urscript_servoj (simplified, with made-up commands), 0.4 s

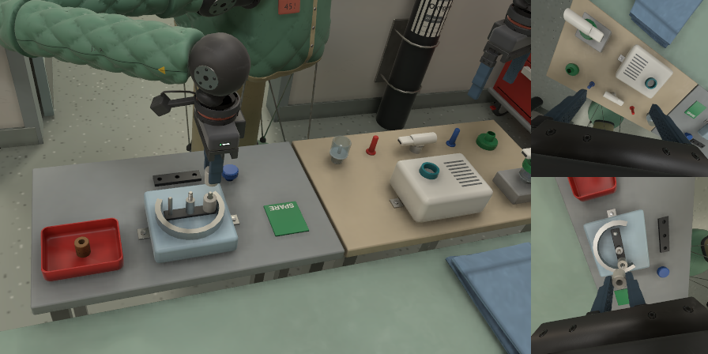R joints -29 97 42 115 101 -99 -41, 594 -568 151, 0 1 -100, -94 33 0, 23. L joints 109 25 -87 96 108 -99 72, 742 -21 252, 0 0 -100, 0 -100 0, 110. Torso joints 506. Camera 1117 -940 752, -53 50 -68, 60 79 12
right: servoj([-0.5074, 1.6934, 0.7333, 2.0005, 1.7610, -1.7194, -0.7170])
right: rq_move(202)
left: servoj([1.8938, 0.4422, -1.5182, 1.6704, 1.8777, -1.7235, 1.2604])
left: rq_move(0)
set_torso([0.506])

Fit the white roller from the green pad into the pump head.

right: servoj([-0.4447, 1.5464, 0.7286, 1.9811, 1.6602, -1.8384, -0.8245])
right: rq_move(253)
left: servoj([1.8929, 0.4429, -1.5186, 1.6696, 1.8773, -1.7234, 1.2589])
